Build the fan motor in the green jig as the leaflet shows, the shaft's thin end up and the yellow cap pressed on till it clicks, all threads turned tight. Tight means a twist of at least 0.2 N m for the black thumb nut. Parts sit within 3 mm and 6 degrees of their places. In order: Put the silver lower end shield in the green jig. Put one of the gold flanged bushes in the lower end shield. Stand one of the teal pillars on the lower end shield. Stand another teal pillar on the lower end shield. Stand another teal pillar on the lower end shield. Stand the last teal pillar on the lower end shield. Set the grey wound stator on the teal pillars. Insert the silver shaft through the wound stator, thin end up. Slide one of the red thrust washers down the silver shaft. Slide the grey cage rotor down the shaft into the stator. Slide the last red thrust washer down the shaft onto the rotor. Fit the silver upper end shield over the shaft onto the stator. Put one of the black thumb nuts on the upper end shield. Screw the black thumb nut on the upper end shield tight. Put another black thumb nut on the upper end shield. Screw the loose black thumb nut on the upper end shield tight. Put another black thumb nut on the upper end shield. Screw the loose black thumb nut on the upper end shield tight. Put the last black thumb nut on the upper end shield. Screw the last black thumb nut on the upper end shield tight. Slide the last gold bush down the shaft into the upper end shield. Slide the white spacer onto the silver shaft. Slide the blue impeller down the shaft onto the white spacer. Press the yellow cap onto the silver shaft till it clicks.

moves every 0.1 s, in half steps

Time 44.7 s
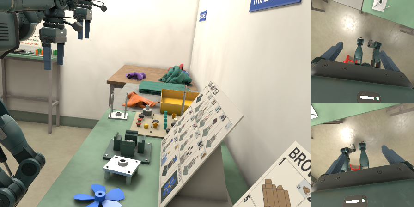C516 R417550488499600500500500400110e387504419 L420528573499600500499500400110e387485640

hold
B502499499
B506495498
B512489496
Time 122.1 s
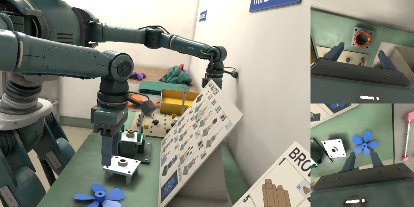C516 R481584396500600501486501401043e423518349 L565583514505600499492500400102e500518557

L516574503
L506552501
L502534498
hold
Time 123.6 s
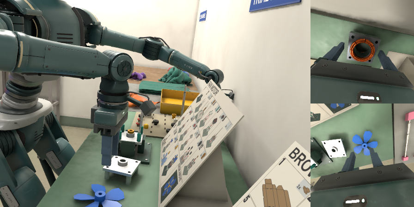C516 R481584396500600501486501401043e423518349 L567604514507600498492499400102e500530552

L498536500
L500518502
hold
hold
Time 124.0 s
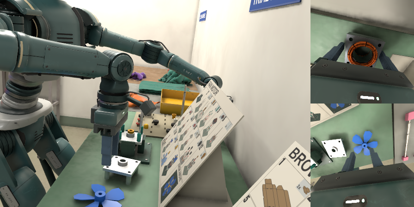C516 R481584396500600501486501401043e423518349 L566609514507600498491499400102e500533551

L500500498500500500460
L502500500500500500460
L500500500500500500460
L500500500500500500460
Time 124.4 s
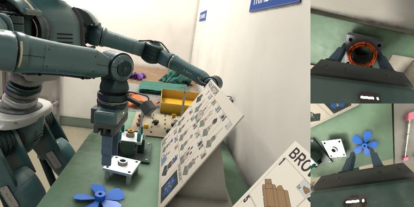C516 R481584396500600501486501401043e423518349 L566609514507600498491499400084e500533551

L500498500500500500460
L500498500500500500490
L500498500500500500490
L500498500500500500490
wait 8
L500476500
L500450500
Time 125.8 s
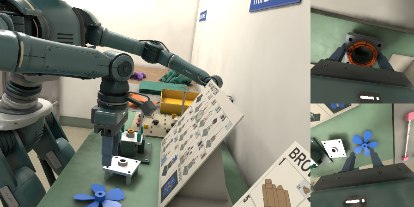C516 R481584396500600501486501401043e423518349 L566609514506600499491499400084e500533551

L502418498
L500394498
L500390498
L500396500
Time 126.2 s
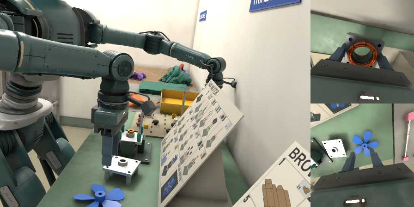C516 R481584396500600501486501401043e423518349 L566588514507600499491499400084e500523556

Re500500498 L495404503e497450516
L490404509e494450521
L478398511500498500500e489450531
L464394506e486446534
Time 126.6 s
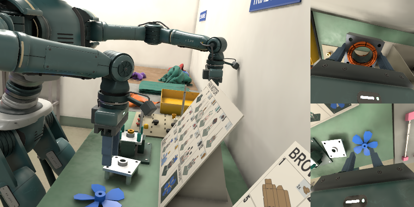C516 R481584396500600501486501401043e423518349 L563569516507600499492499400084e499514560

L449396502
L436402495
L423416489
L414426484500498500500
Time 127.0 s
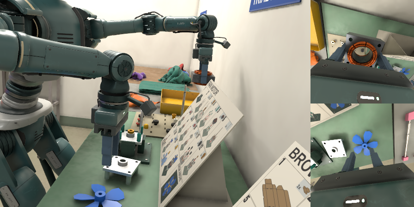C516 R481584396500600501486501401043e423518349 L549551515507600499492500400084e495504569

L405440476
L401450471
L396464467e482478521
L394472464e485480516
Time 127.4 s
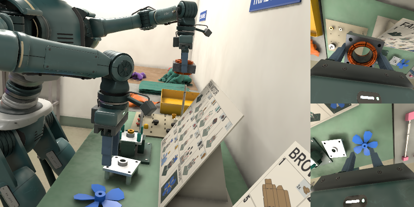C516 R481584396500600501486501401043e423518349 L528543509507600500493500400084e490499575

L395484462e490484509
L395492458498498502500e496486499
L398504455e502486488
L401514451e510490477
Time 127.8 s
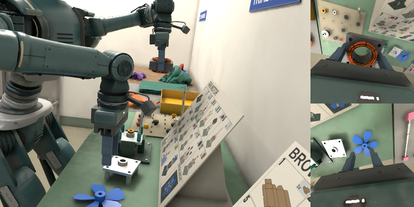C516 R481584396500600501486501401043e423518349 L507544501507600499494500400084e489496576

L407528450e516494466
L417540450500500500500e521500459
L437550453e524508453
L456550458e522510453
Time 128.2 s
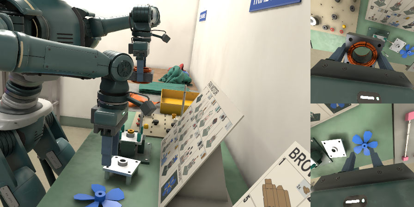C516 R481584396500600501486501401043e423518349 L491554491507600500494500400084e493497567

L478538472e515512468
L493526483e509510481
L499510492e505508493
Le501500496
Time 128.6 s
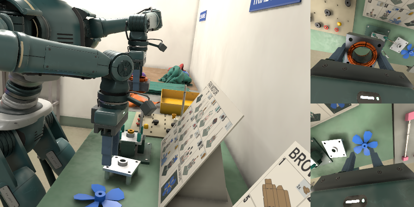C516 R481584396500600501486501401043e423518349 L490560488507600499494500400084e496499563

hold
hold
hold
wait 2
L497496479500498500500
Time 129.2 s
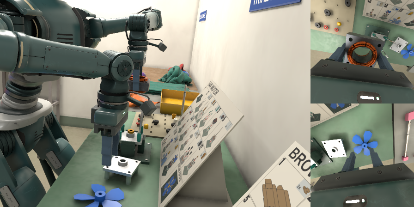C516 R481584396500600501486501401043e423518349 L490560488507600499494500400084e496499563

L497500455
L496502428
L496504414
L495508420500500500500e512500417
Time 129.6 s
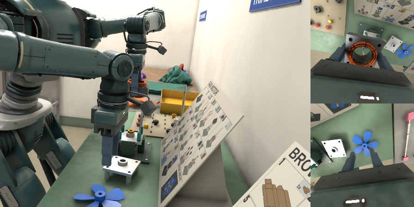C516 R481584396500600501486501401043e423518349 L489562474506600500495500400084e500500548

L496516439e507506434
L498524465e505514460
L498528486e503514482
L500522498e501508494
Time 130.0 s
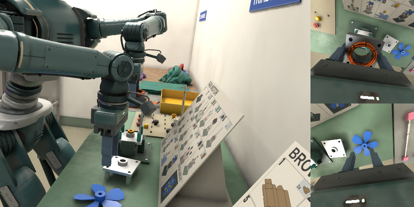C516 R481584396500600501486501401043e423518349 L488568465506600500495500400084e501503538

L500514502e500504498
L498504500
hold
hold
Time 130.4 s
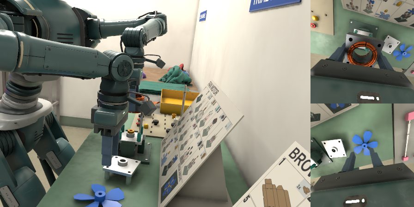C516 R481584396500600501486501401043e423518349 L488571465506600500495500400084e501504538

hold
L500502502
L500514502
L498520502
L498518500
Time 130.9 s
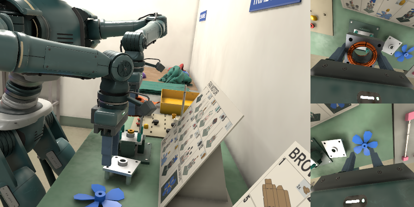C516 R481584396500600501486501401043e423518349 L488574466506600500495500400084e502506538

L498518500
L500518500
L500518500
L500518500
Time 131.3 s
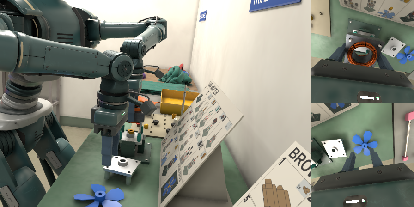C516 R481584396500600501486501401043e423518349 L488580465506600500495500400084e502509537

L498518500
L498518500
L500518500
L500518500
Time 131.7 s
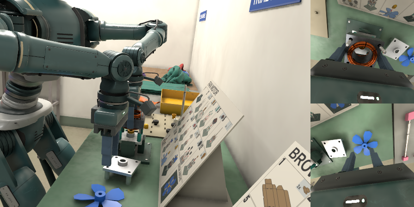C516 R481584396500600501486501401043e423518349 L488586465506600500495500400084e502512536

L498516500
L498512500
hold
hold
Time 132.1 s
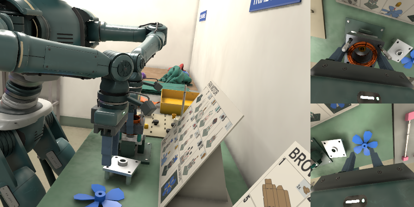C516 R481584396500600501486501401043e423518349 L488590465506600500495500400084e502514536

hold
hold
L500502500500500500514
hold
hold
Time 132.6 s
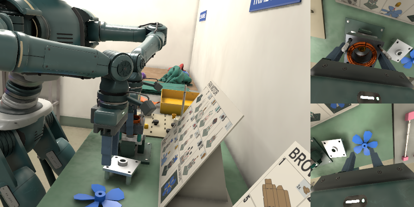C516 R481584396500600501486501401043e423518349 L488590465506600499495500400098e502514536

hold
L500498502
L498478502
L500454500
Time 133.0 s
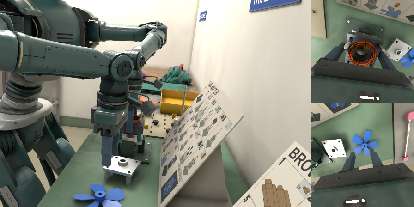C516 R481584396500600501486501401043e423518349 L488587465506600500495500400098e502513536

L500432500
L500418498
L502418500
L505426505500500502460e492458511
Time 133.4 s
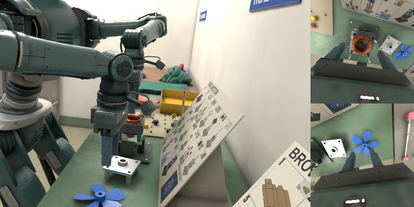C516 R481584396500600501486501401043e423518349 L489571465506600500495500400098e501505538

L519432519502500502460
L537436535500500502460
L554444552500500502460
L567450562499500504460
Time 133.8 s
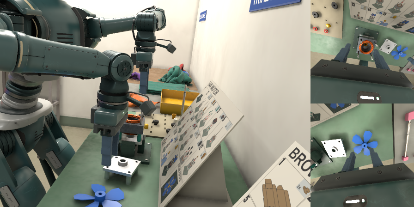C516 R481584396500600501486501401043e423518349 L497558474505600499495500400064e500499547

L572456567501500504460
L575462571502500502466
L575468571502500502500
L577472574
